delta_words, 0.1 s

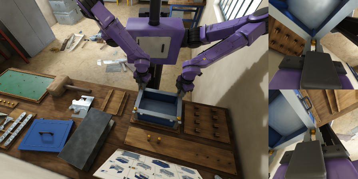R 23 629 519, 0 100 0, -82 0 57, 18. L 254 629 455, 0 100 0, -27 0 96, 18. Base. Camera 765, -3 78 62, 100 4 0

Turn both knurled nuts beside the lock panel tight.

R right 0 cw 13 open 10 L up 1 cw 13 open 10 B500500500
